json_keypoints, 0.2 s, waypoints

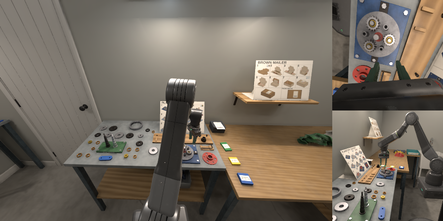R 527 -262 949, 0 1 -100, 98 21 0, 44. Base. Camera -78 -9 1552, 87 -8 -48, -9 -100 0
{"arm": {"points": [527.7, -263.4, 1069.0, 496.3, -269.0, 949.0, 558.5, -255.9, 949.0]}, "base": [0.0, 0.0, 0.000]}

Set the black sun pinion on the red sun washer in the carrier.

{"arm": {"points": [549.6, -305.9, 1064.0, 518.1, -309.7, 944.0, 581.2, -301.4, 944.1]}, "base": [0.0, 0.2, 0.000]}
